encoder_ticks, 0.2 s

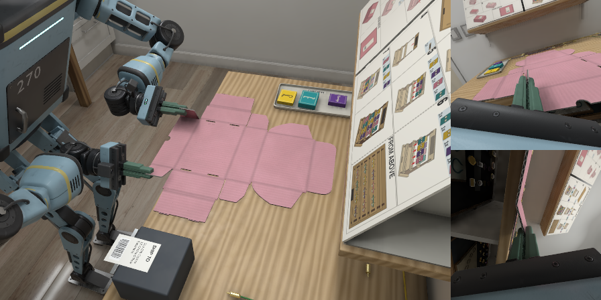R joints 82 38 -113 125 -47 -101 -10, 462 -151 25, 100 -1 1, 0 45 89, 2. L joints 79 28 -105 122 -45 -101 -111, 468 84 47, 100 -1 1, 0 -88 -47, 2. Torso joints 414. Base. Camera 838 -690 682, -22 69 -69, 96 27 -3
2982,2482,757,3469,1516,901,1929,2,2944,2372,850,3441,1535,896,786,2,414,0,0,2048

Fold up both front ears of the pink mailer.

2976,2481,768,3475,1518,903,1869,0,2932,2341,851,3407,1534,895,580,0,413,0,0,2048
